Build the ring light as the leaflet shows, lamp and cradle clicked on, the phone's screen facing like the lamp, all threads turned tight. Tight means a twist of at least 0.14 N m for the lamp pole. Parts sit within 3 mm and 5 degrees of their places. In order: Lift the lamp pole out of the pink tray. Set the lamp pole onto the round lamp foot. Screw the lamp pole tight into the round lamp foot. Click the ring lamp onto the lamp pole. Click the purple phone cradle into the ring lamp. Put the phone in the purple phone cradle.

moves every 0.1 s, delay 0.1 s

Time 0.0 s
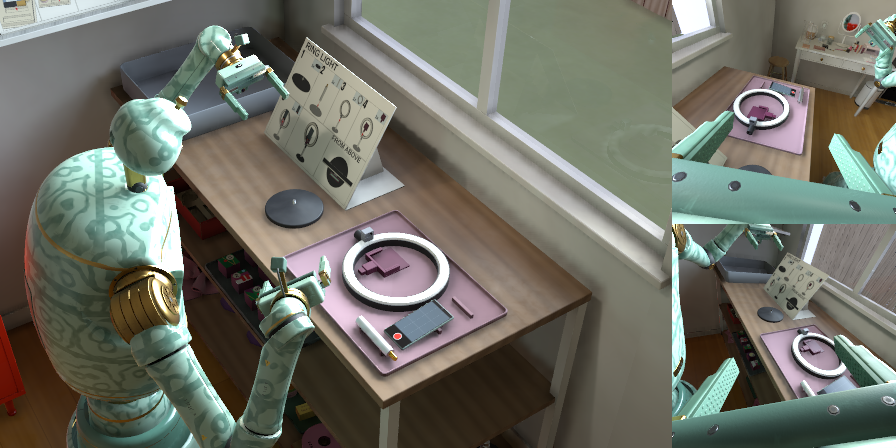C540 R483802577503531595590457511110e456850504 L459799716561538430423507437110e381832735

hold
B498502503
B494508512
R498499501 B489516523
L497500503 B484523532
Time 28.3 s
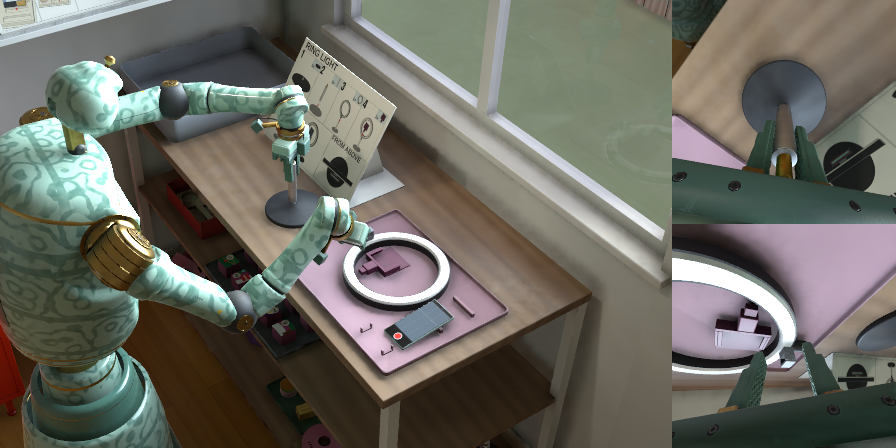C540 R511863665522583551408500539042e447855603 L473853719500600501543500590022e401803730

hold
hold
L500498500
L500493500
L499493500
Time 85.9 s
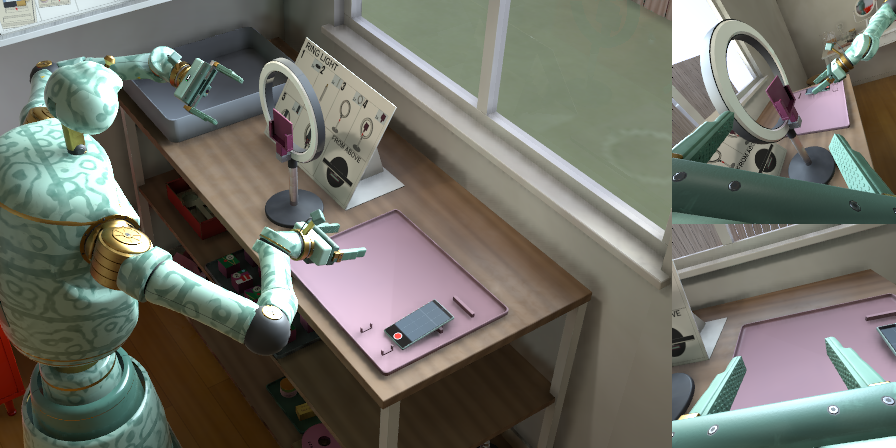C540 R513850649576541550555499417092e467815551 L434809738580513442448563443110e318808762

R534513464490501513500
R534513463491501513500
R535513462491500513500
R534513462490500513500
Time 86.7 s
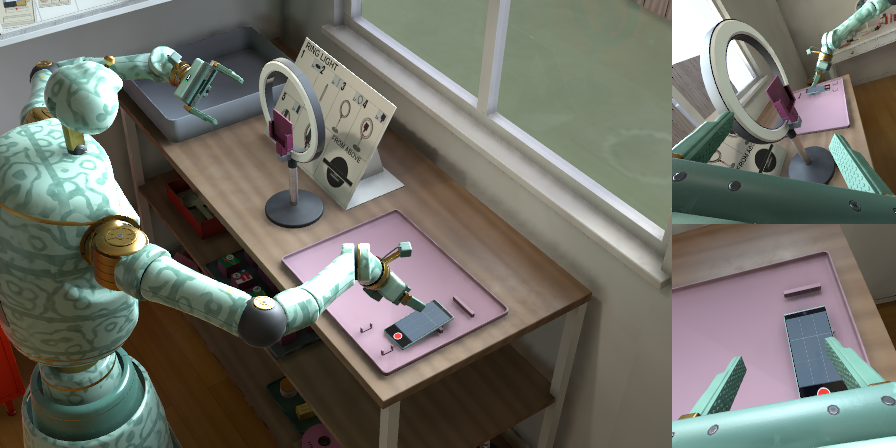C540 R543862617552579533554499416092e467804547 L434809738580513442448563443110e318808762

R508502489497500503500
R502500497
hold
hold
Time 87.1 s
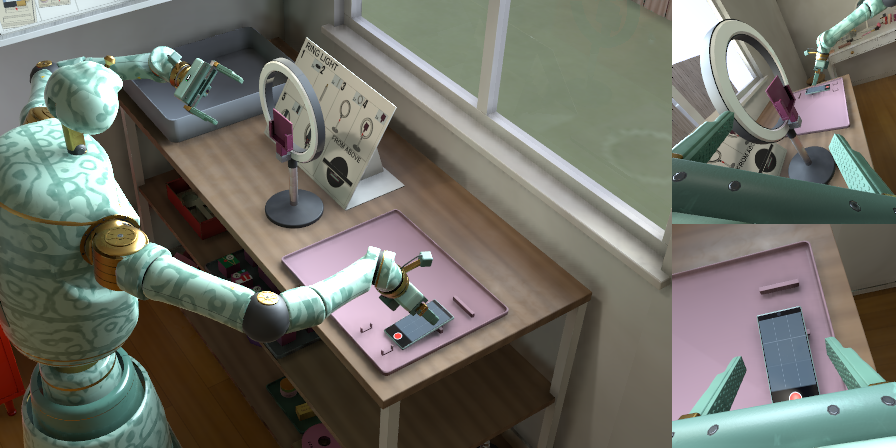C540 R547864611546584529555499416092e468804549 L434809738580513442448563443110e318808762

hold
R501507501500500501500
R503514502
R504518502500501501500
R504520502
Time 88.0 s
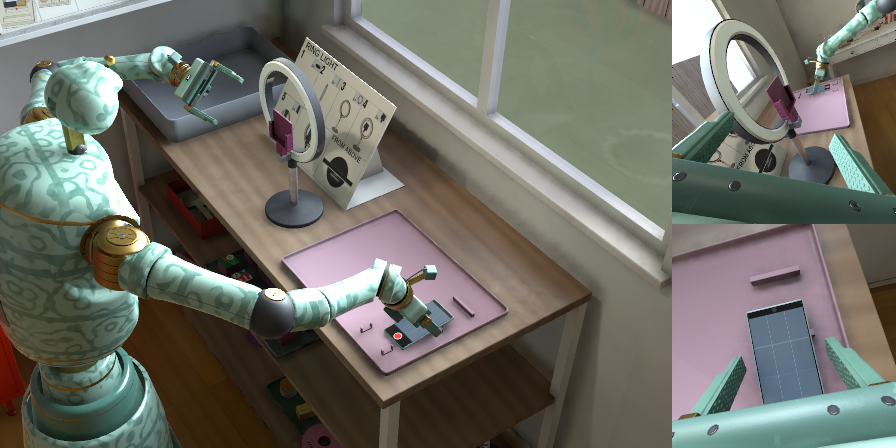C540 R550876613545584529554500416092e471808555 L434809738580513442448563443110e318808762

hold
hold
hold
hold
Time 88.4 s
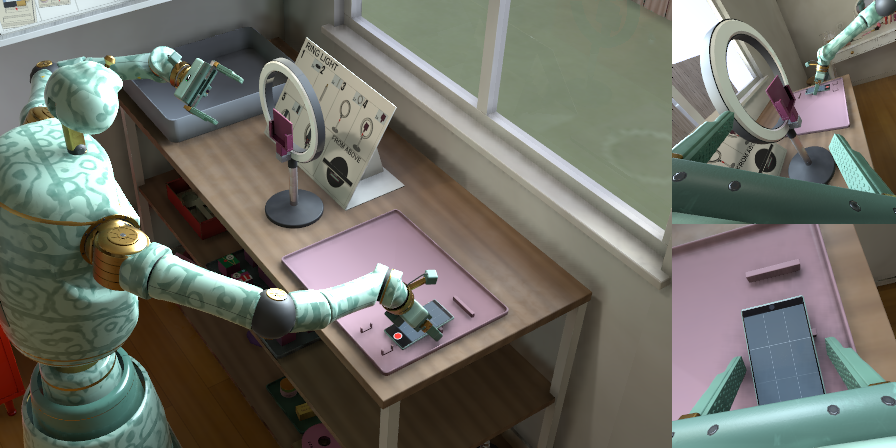C540 R551878613545584529554500416092e471810557 L434809738580513442448563443110e318808762

R500500500500500500460
R500500500500500500460
R499500500500500500460
R499499499500500500490
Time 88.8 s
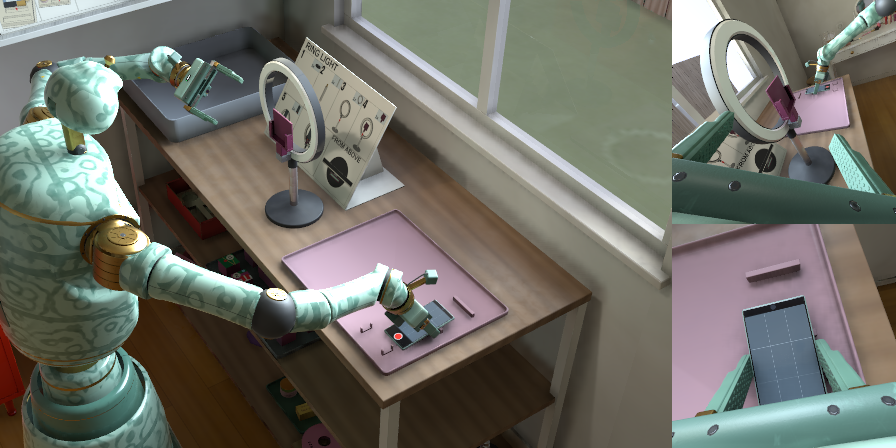C540 R551878613545584529554500416070e471810557 L434809738580513442448563443110e318808762

R500496499500500500490
R500490500500500500490
R500483500
R499478500
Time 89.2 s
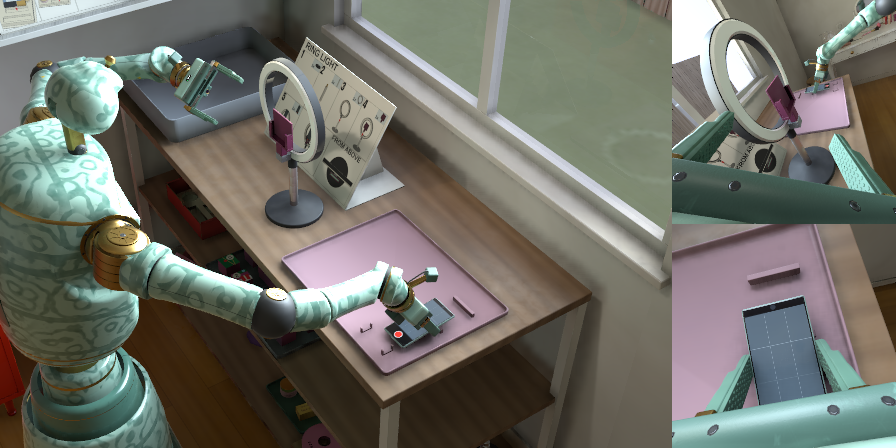C540 R551876613545585529554500416070e471809556 L434809738580513442448563443110e318808762

R499478500
R500481500
R500488500
hold
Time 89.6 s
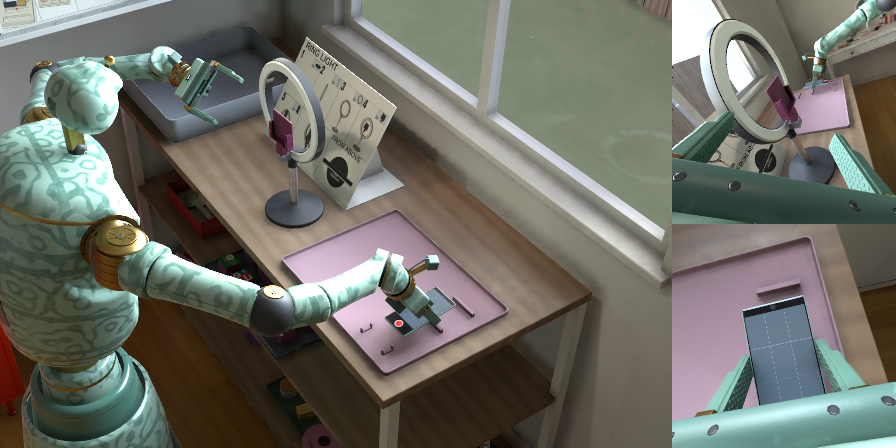C540 R551867613545585529554500416070e471805554 L434809738580513442448563443110e318808762

hold
hold
R490493507502500497500
R480486515504500493500
R472479522506499490500
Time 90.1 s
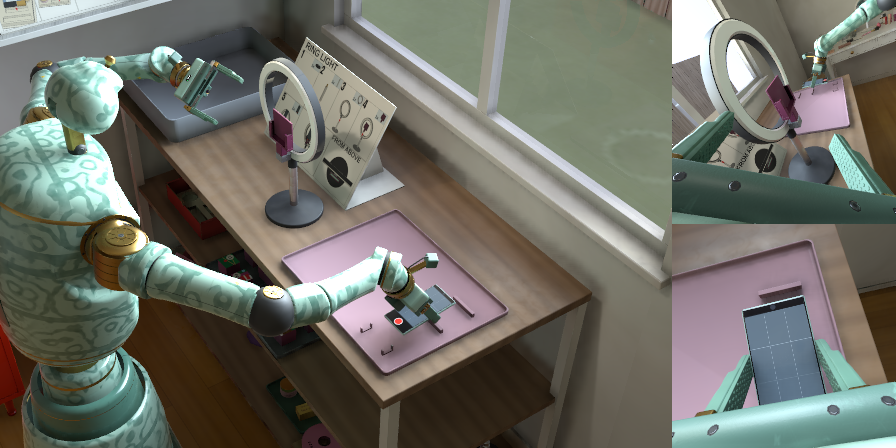C540 R549866615547583530554500416070e470805553 L434809738580513442448563443110e318808762

R466475528509499489500
R462472531510499488500
R463473531509499488500
R464473531509499488500
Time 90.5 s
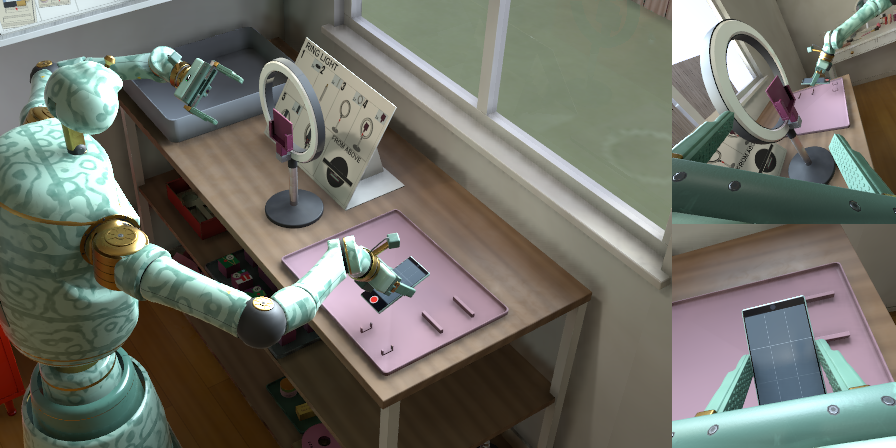C540 R536856626560570539554500416070e466804545 L434809738580513442448563443110e318808762

R464472532509500488500e501503502
R465472531509500488500e504503507
R466471532509499487500
R466471532509499487500
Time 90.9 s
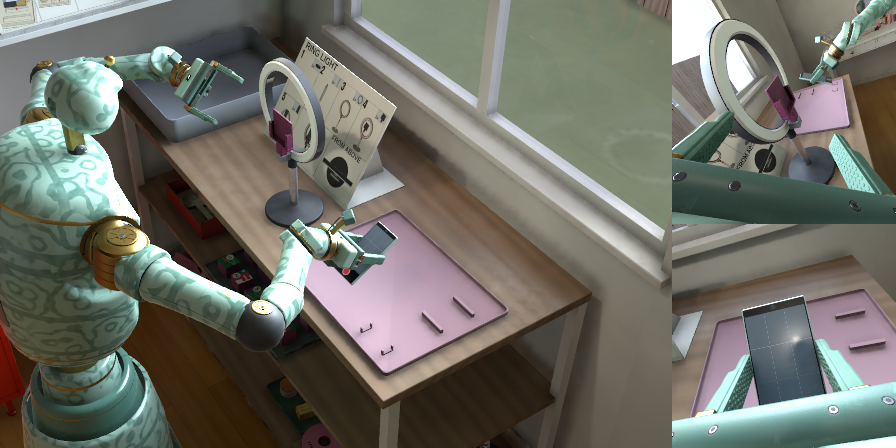C540 R520844640572551547554500416070e466805545 L434809738580513442448563443110e318809762

R467471532509500488500
R468471532509500488500
R468471533508500488500
R468470533508500488500
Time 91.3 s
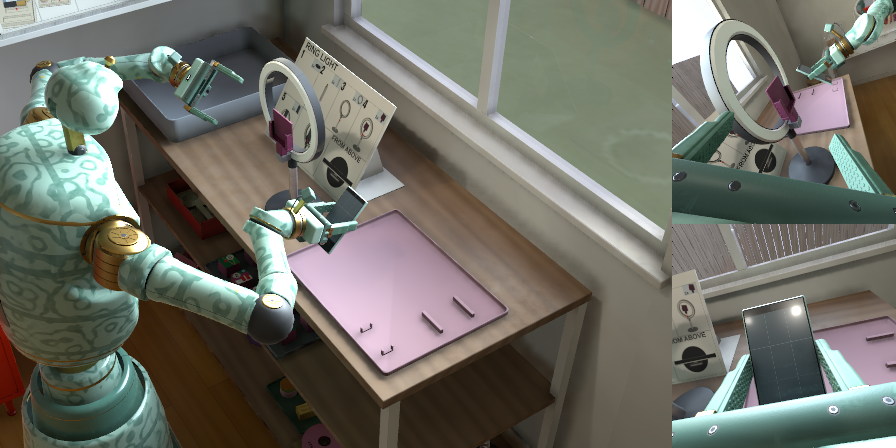C540 R506831655580530553555500417070e470810555 L434809738580513442448563443110e318809762

R469470533509500488500e508511543
R469468534509500487500
R470468534508500488500
R471469534508500488500
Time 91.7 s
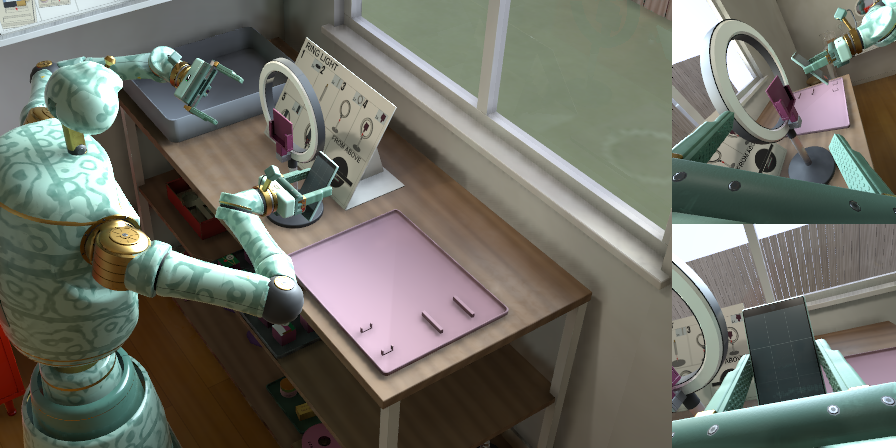C540 R490816672583505555555500417070e474817579 L434809738580513442448563443110e318808762

R470469535509499488500
R470468535509499488500e494501549
R472468534508500488500e492496548
R472468535508500488500e490493547
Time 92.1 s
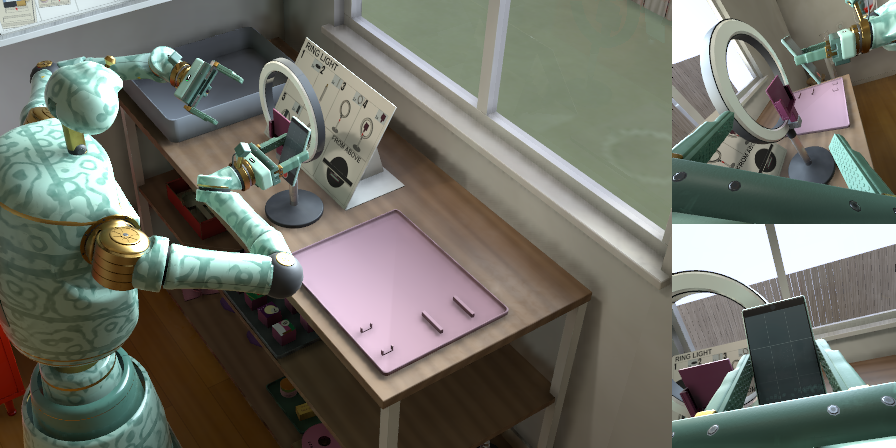C540 R479804686582485555556500417070e472819596 L434809738580513442448563443110e318808762

R472468536507499488500
R473468536507499489500
R476471535507499489500
R491485530505499492500
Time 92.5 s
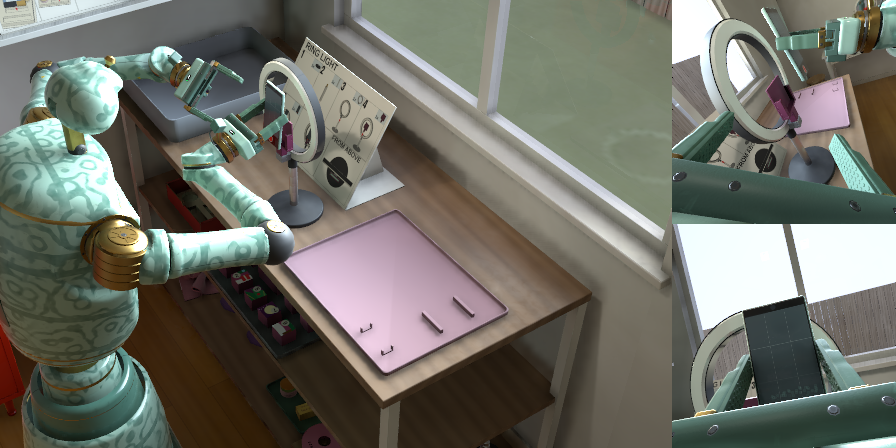C540 R467790703578465552556500417070e467815616 L434809738580513442448563443110e318808762

R507499524502499496500
R514505516
R512505509e500494502
R507503503500500500500e501495500
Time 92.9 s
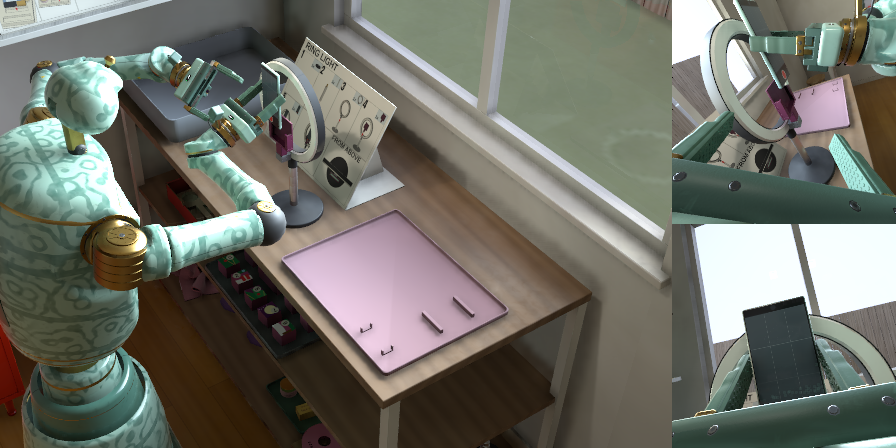C540 R467787714574456550556499417070e463811624 L434809738580513442448563443110e318808762

R502501500
hold
hold
R503503501501500499500
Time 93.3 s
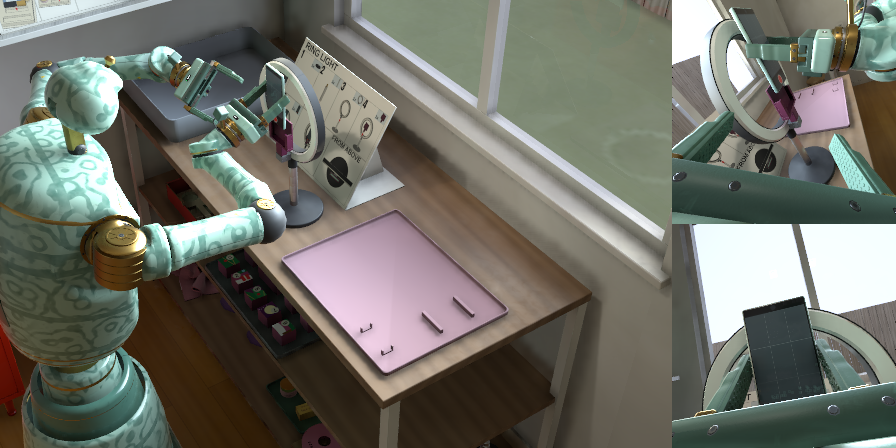C540 R469788715574456550556499417070e463810624 L434809738580513442448563443110e318808762

R505506502501500498500
R505506502501500498500
R503504501
R501503500
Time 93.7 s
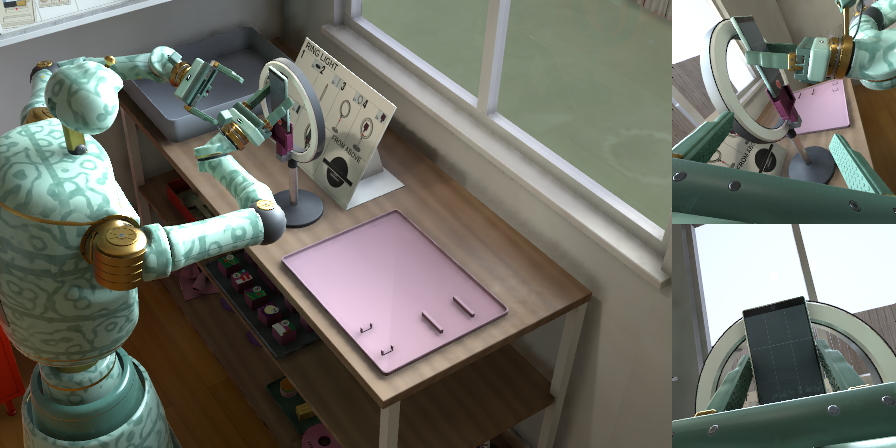C540 R471790716573453550556499417070e463811624 L434809738580513442448563443110e318808762

R501504500
R501505500
R500506499501500499500
hold
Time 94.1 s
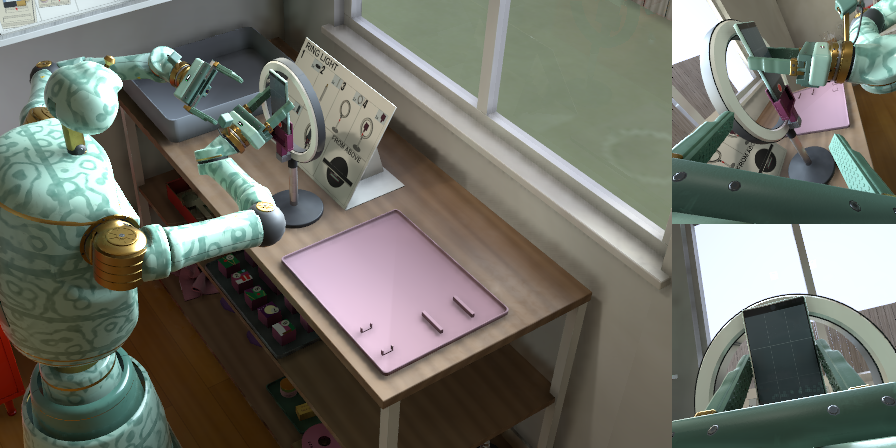C540 R471792716573453550556499417070e463812624 L434809738580513442448563443110e318808762

hold
R501499500
hold
R501500500
R501506500500500500500
R501514500500500501500
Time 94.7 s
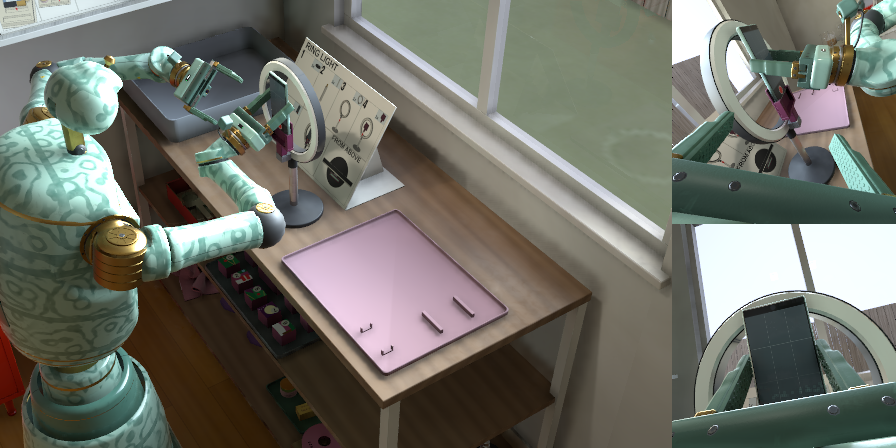C540 R471794716573453550556500417070e463814624 L434809738580513442448563443110e318808762

R500516500
R500515500499500500500
R500511500
R500507499
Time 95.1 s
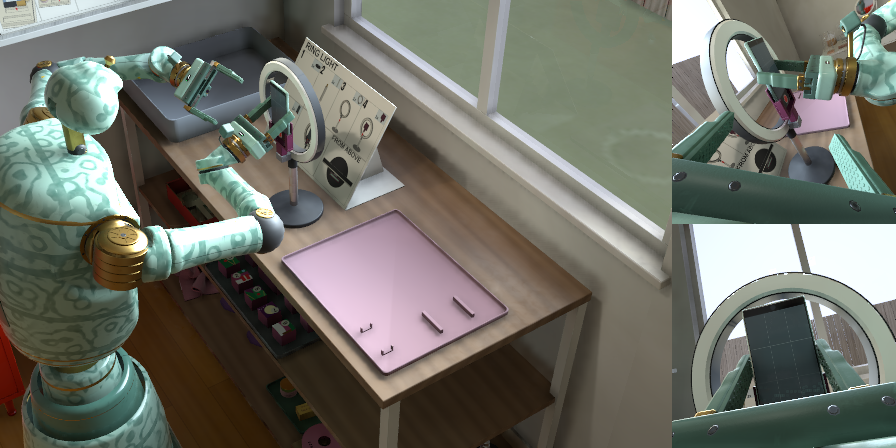C540 R471800716573455550556500417070e462817624 L434809738580513442448563443110e318809762

R500503499
R500502500
hold
R500502500500500501500
hold
R500501500
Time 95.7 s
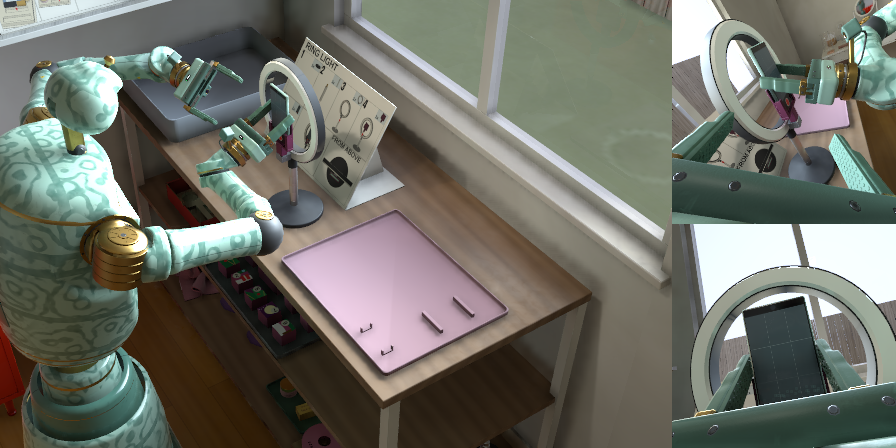C540 R471802716573454550556499417070e462818624 L434809738580513442448563443110e318808762

R500501500500500501522
hold
hold
hold
R500499499
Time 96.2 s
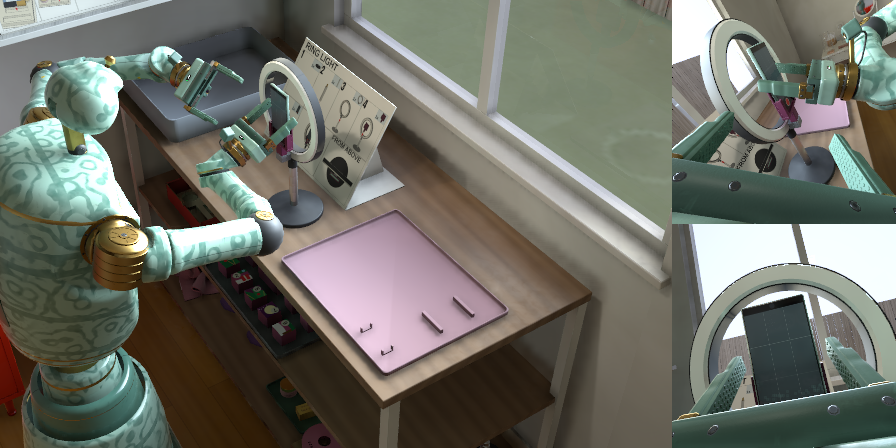C540 R471802716574455550556500417092e461818624 L434809738580513442448563443110e318809762

hold
hold
hold
R492504494
R483509488e499510497
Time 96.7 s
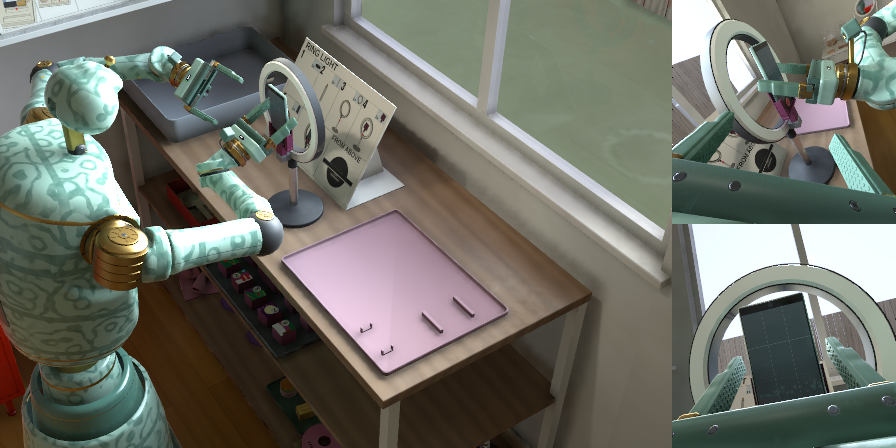C540 R471802716574455550556500417092e462818624 L434809738580513442448563443110e318808762

R476514483e497516496
R470517479501500500518e494523495
R468519477e492526494
R469519477e490526495
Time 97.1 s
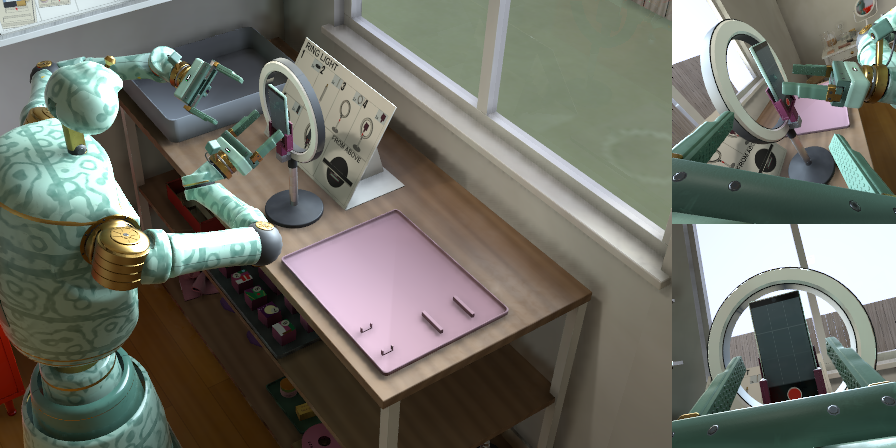C540 R460809708573455551557500418092e459828621 L434809738580513442448563443110e318808762

R475515481e491521496
R482510487
R490505493
hold
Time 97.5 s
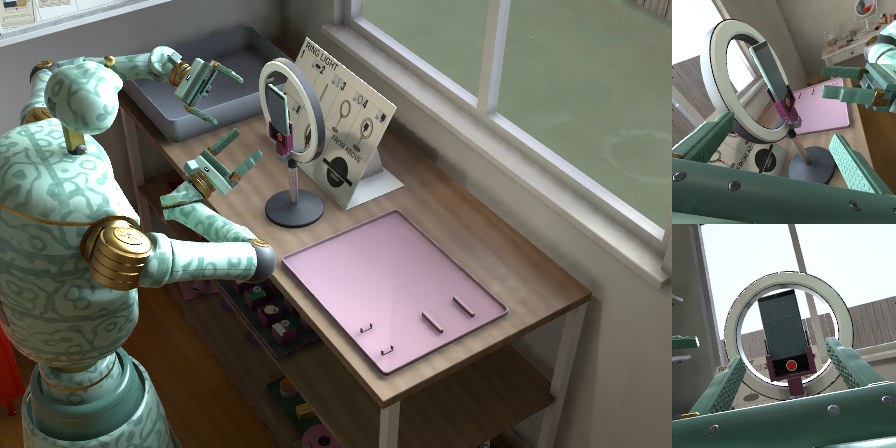C540 R450815701573455551557500418101e457834619 L434809738580513442448563443110e318808762

hold
hold
hold
hold
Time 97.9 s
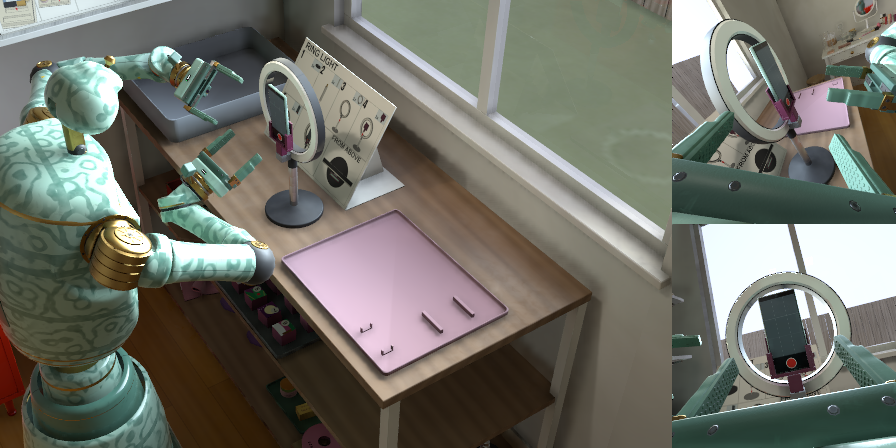C540 R449816701573455551557500418110e457835619 L434809738580513442448563443110e318808762

hold
hold
hold
hold
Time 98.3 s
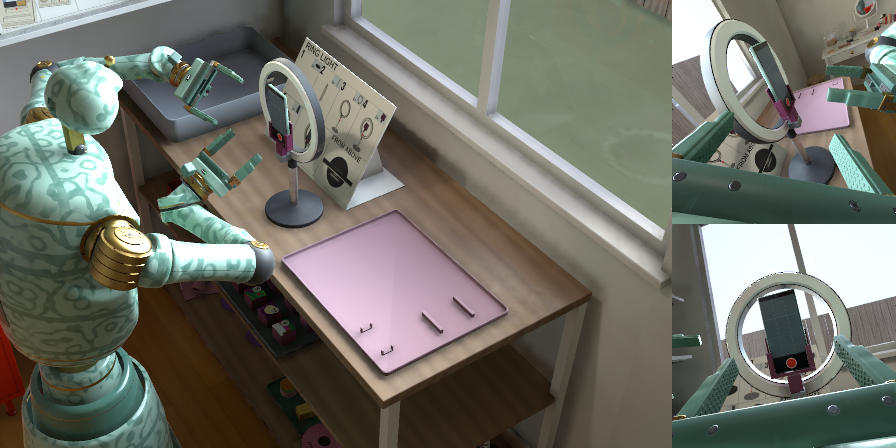C540 R449816701573455551557500418110e457835619 L434809738580513442448563443110e318808762

done
